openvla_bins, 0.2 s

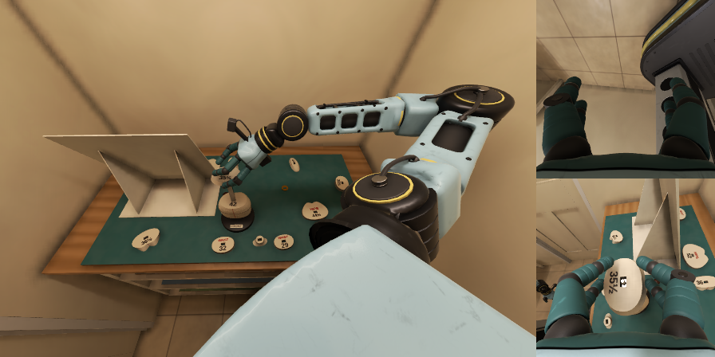R -120 -21 481, -79 46 40, -3 -68 73, 28, tips 19 -23 130, 19 21 129, -19 36 131, -19 -38 131. L -110 908 512, 39 73 56, 8 -64 77, 112, tips 19 66 131, 19 -66 131, -19 -66 131, -19 66 131. Base. Head -46 50. Camera 1478, 0 -64 -77

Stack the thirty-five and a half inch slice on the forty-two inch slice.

128 142 145 128 128 128 63 128 128 128 128 128 128 128 128 128 128 128 128 128 128 128 128 128 128 255 128 128 128 128 128 128 128 128 128 128 128 128 128 128 128 128 128
